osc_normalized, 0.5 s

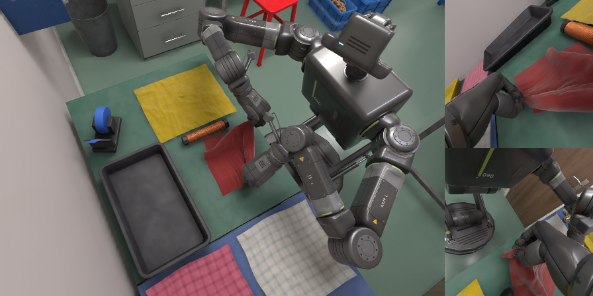R 368 -79 866, 0 0 -100, -51 86 0, 0, tips 11 40 123, 21 49 125, 2 50 123, -10 43 56, -22 42 51. L 476 81 826, -1 0 -100, -100 -1 1, 0, tips 18 -36 125, 21 -50 126, 7 -45 124, -10 -43 56, -22 -42 51. Base. Camera 752 290 1644, -27 -37 -89, -87 48 7

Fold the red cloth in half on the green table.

[0.004, 0.004, 0.039, 0.000, 0.000, 0.000, 1.00, 0.000, 0.000, 0.000, 0.000, 0.000, 0.000, 0.000, 0.000, 0.000, 0.000, 0.000, 0.000, 0.000, 0.000, 0.000, 0.000, 0.000, 0.000, 0.000, 0.000, 0.000, 1.00, 0.000, 0.000, 0.000, 0.000, 0.000, 0.000, 0.000, 0.000, 0.000, 0.000, 0.000, 0.000, 0.000, 0.000, 0.000, 0.000, 0.000, 0.000]
